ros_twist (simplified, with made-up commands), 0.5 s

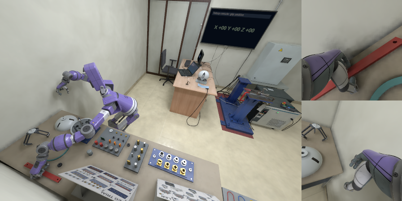R 530 -199 242, 0 0 -100, 100 0 0, 54, tips 15 13 124, 24 81 125, 6 81 125, -10 40 66. L 693 497 0, 0 0 -100, -69 -72 0, 21, tips 16 -21 107, 17 -72 108, 6 -44 74, -10 -40 66. Base. Camera 124 1105 1000, -37 -68 -63, -90 44 6

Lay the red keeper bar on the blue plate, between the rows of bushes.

right_twist: {linear: {x: 0.000, y: 0.000, z: 0.000}, angular: {x: 0.00, y: 0.00, z: 0.00}}
right_gripper: {position: 0.054}
right_thumb: {thumb_x: 0.000, thumb_y: 0.000, thumb_z: 0.000}
right_index: {index_x: 0.000, index_y: 0.000, index_z: 0.000}
right_middle: {middle_x: 0.000, middle_y: 0.000, middle_z: 0.000}
right_ring: {ring_x: 0.000, ring_y: 0.000, ring_z: 0.000}
left_twist: {linear: {x: 0.000, y: -0.001, z: -0.008}, angular: {x: 0.00, y: -0.01, z: 0.00}}
left_gripper: {position: 0.011}
left_thumb: {thumb_x: 0.002, thumb_y: -0.020, thumb_z: 0.000}
left_index: {index_x: 0.002, index_y: 0.021, index_z: 0.001}
left_middle: {middle_x: 0.000, middle_y: 0.000, middle_z: 0.000}
left_ring: {ring_x: 0.000, ring_y: 0.000, ring_z: 0.000}
cmd_vel: {linear: {x: 0.000, y: 0.000}, angular: {z: 0.000}}
